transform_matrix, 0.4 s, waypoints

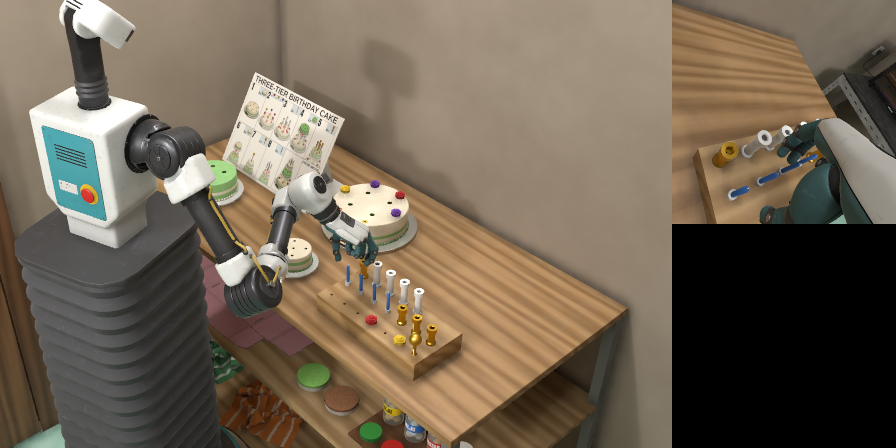R 326 -438 156, 0 0 -100, 35 -94 0, 55, tips 15 12 125, 24 82 125, 6 82 126, -10 40 66, -22 39 60. Base. Camera -1212 -1211 1443, 73 39 -57, 47 -88 0
matrix: 0.938 0.346 -0.003 0.326 0.346 -0.938 0.001 -0.438 -0.003 -0.002 -1.000 0.156; gripper: 0.055; thumb: 0.015 0.012 0.125; index: 0.024 0.082 0.125; middle: 0.006 0.082 0.126; ring: -0.010 0.040 0.066; little: -0.022 0.039 0.060
base: 0.000 0.000 0.000

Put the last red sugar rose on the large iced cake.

matrix: 0.938 0.347 0.000 0.323 0.347 -0.938 0.003 -0.441 0.001 -0.003 -1.000 0.156; little: -0.021 0.039 0.059
base: -0.043 -0.049 -0.003
